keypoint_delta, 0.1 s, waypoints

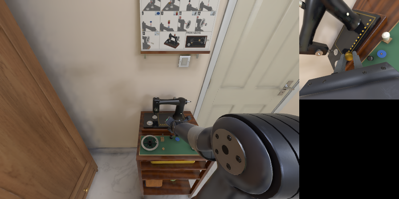R 146 508 494, -1 64 76, 76 50 -41, 24. Base. Head 0 32. Camera 644, 0 53 85, 100 0 0

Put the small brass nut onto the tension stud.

R487507497504459521480466531 B500501500
